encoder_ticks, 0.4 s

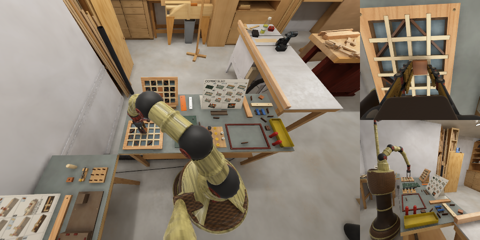R joints -36 46 32 67 1 35 -43, 565 396 914, -1 0 -100, 98 -19 -1, 44. Torso joints 416. Base. Camera 45 184 1890, 48 -11 -87, -22 -98 1
1635,2569,2411,2814,2056,2445,1559,44,416,0,0,2048

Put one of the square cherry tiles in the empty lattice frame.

1635,2582,2413,2807,2056,2436,1559,35,416,0,0,2048
